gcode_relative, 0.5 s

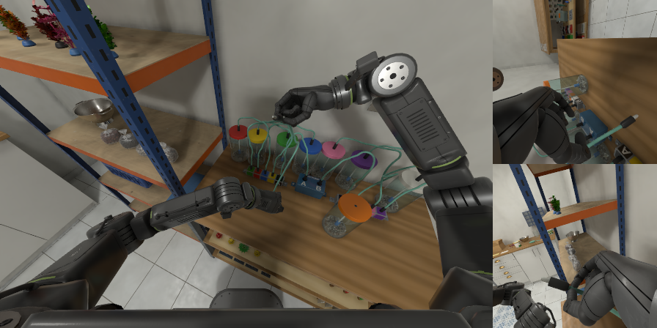R 442 -76 460, -48 67 -57, 82 58 0, 0, tips 15 30 91, 16 44 92, 6 38 52, -8 36 47, -19 36 43. L 410 -85 175, 69 -28 -67, 49 86 14, 16, tips 14 -19 91, 14 -59 92, 5 -36 62, -8 -34 55, -18 -33 50. Base. Head 0 49. Camera 132 -1 673, 66 0 -75, 0 -100 0

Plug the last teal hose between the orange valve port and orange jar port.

T1 G91 G1 X0.0 Y0.0 Z0.0 A0.0 B0.0 C0.0 S0.2
T2 G91 G1 X12.1 Y4.3 Z-32.5 A-0.5 B3.9 C0.0 S15.9
